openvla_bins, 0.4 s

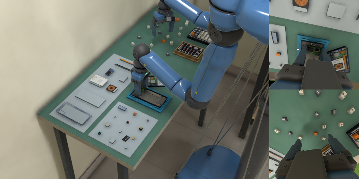R 153 -319 1958, 0 71 71, 92 -28 28, 94. L 30 -4 1703, 0 71 71, 53 -60 60, 48. Base. Camera 2128, 0 -71 -71

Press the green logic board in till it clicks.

128 128 128 128 128 128 255 129 127 128 128 128 128 42 128 128 128
